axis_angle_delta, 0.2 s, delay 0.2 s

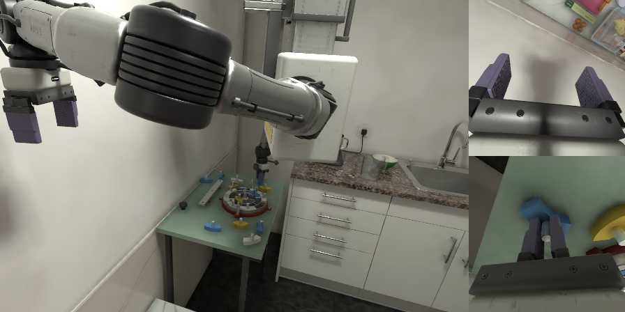R 28 -681 860, 0 0 -100, -49 87 0, 13. L 525 358 1427, 0 0 -100, 0 100 0, 94. Base. Camera 183 814 1572, 1 -93 -36, -100 -3 6

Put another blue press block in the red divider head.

right position: 0.3 0.4 2.6; rotation: -0.01 0.03 -1.00 1.5; gripper: 0.0
left position: 0.0 0.0 0.0
base: 0.0 0.0 0.0
